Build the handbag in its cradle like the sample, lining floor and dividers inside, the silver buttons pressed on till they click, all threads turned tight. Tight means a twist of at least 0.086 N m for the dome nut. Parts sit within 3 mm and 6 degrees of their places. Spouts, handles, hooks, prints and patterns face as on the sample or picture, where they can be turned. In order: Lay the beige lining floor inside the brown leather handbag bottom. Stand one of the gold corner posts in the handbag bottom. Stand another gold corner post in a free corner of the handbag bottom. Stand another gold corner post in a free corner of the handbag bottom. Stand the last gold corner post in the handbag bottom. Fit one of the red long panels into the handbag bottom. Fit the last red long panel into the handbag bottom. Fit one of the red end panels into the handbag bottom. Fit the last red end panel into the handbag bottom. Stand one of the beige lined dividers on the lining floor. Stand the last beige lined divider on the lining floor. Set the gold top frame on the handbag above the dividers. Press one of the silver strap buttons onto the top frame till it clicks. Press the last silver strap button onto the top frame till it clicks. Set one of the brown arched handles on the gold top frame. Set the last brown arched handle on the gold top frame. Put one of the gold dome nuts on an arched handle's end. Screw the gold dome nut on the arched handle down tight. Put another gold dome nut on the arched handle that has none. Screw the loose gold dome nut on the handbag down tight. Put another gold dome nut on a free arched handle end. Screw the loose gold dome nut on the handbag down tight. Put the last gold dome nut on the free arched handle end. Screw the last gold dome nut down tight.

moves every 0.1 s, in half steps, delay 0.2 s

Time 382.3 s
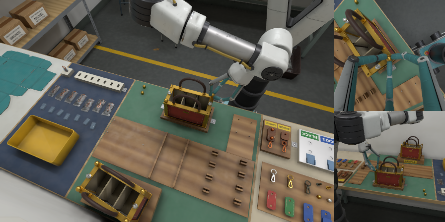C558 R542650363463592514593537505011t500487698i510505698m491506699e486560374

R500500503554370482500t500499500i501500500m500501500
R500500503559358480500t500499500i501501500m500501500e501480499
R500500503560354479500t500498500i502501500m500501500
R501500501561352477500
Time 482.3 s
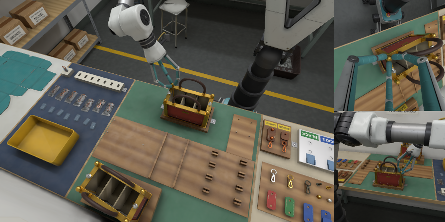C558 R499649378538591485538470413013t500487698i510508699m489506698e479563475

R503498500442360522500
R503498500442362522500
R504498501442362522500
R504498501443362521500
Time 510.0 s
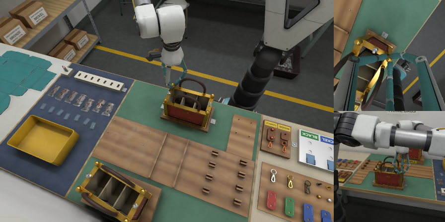C558 R500651378500600500533499594010t500488699i510503699m491508699e473574462

R506496500500484500500t500506498i491499497m506492497
R506496500500456500500t500499500i501500500m501500500
R506496500500430500500t500499500m499500500
R504496501500414500500t500498500i501501500m499501500
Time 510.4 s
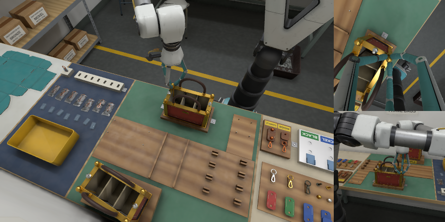C558 R500651378500600500532500595010t500488699i510503699m490507699e473574462

R503496500500408500500t500498500i501501500m498501500
R503496500500406500500t500498500i502501500m498501500
R503498500500404500500t500497500i503501500m497501500
R503498500500404500500t500498500i503502500
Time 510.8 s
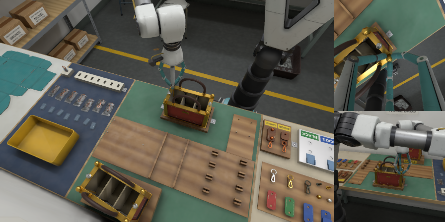C558 R500650378500600500491500600016t500485699i512505699m488508699e473574462

R503498503500420500500t500498500i502502500m498501500
R504498501499448501500i501502500m498500500
Ri501502500
R503498500t500499500
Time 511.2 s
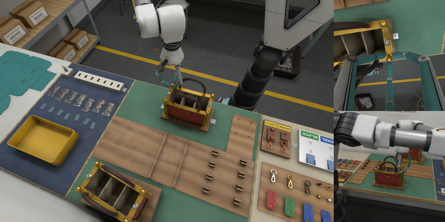C558 R500650378500600500443500582022t500482699i515507699m485510699e473574462

hold
hold
R503498500500502500500t500502500i498499500m502499500
Rt500504500i496498500m504498500
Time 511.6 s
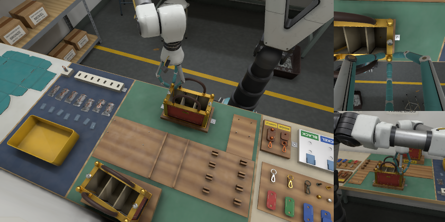C558 R500650378499600500435500576025t500481699i516509699m484509699e473574462

R504498501500504500500t500504500i496498500m504498500
Rt500504500i496498500m504498500
R504498501500504500500t500504500i496498500m504498500
Rt500504500i496498500m504497500
R503498500500504500500t500502499i497499499m502498499
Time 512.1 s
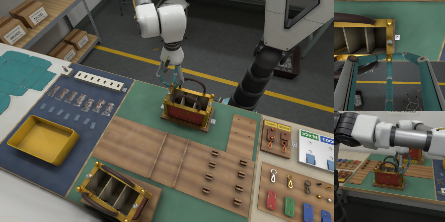C558 R500650378500600500436500577015t500486699i512507699m488507699e473574462

R501498501500508500500t500506497i491495496m508495496
R501498501500530500500t500512495i485491493m515491493
R503496500500556500500t500513495i483490492m517490492
R503496500500578500500m516490493
